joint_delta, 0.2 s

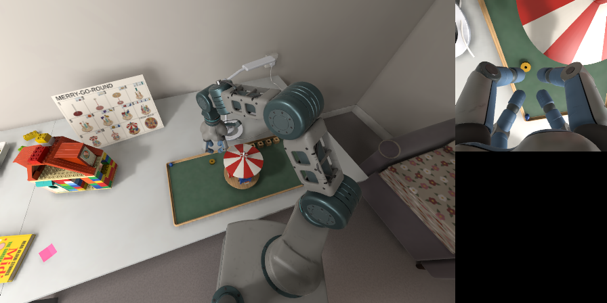R joints 26 -81 35 84 0 61 -93, 464 291 901, -1 -1 -100, -85 53 0, 33, tips 0 -26 158, 26 0 158, 0 26 157, -26 0 157. Torso joints 566. Base. Head 8 55. Camera 11 173 1527, 57 8 -82, 14 -99 0

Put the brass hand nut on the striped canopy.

R464527566472501455403501t500500500i500500500m500500500r500500500
